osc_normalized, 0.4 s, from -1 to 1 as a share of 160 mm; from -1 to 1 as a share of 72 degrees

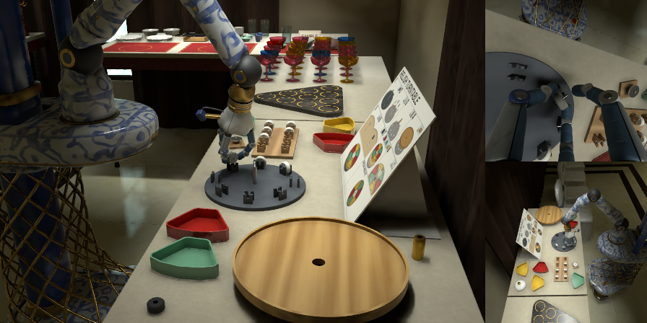R 450 -14 56, -24 23 -94, 27 95 16, 30, tips 0 -23 147, 16 10 145, -23 14 147. Base. Camera 715 -1252 574, -17 90 -39, 98 17 -2

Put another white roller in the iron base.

[0.000, 0.000, -0.021, 0.000, 0.000, 0.000, 0.77, 0.000, 0.003, 0.000, 0.001, -0.003, -0.001, 0.015, -0.002, -0.005, 0.000, 0.000, 0.000]
